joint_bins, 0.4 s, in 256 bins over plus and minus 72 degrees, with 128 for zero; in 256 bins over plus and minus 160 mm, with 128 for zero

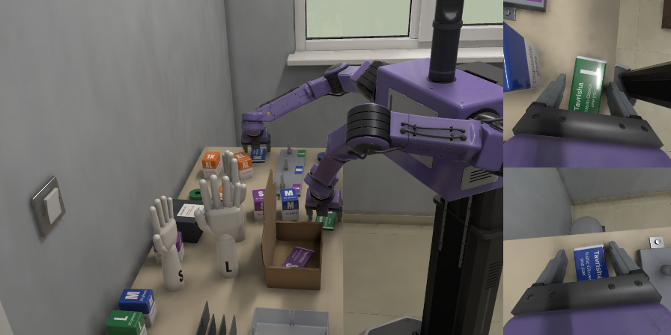R joints 138 108 22 90 9 100 83, 292 -710 20, -25 -55 -80, -92 39 1, 78. L joints 107 -18 47 95 -29 -22 127, 271 -182 19, -27 -41 -87, -83 55 0, 76. Torso joints 770. Base. Camera 875 992 896, -27 -84 -47, -94 34 -6

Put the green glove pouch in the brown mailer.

129 128 126 127 128 128 129 211 128 128 128 128 128 128 128 206 128 128 128 128
